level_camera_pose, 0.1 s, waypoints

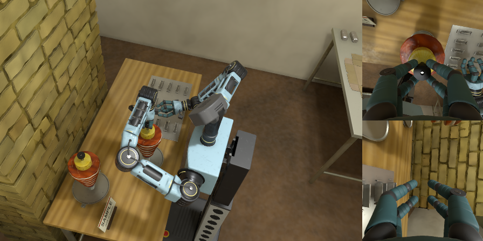R 10 1349 1124, -97 18 -17, -18 -98 -3, 19, tips 19 -18 131, 19 18 131, -19 18 131, -19 -17 131. L -46 1194 900, 0 100 0, 7 0 100, 14, tips 19 14 131, 19 -17 131, -19 -14 131, -19 15 131. Base. Camera 1531, 8 78 62, 99 -10 0
R502837531403518483482402497019t500500500i500500500m500500500r500500500 L488799475500600500507500600014t500500500i500500500m500500500r500500500 B500500500

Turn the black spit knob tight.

R502837531403517483483401497019 L488798475500600501506500600030t500508500i500492500m500489500r500509500
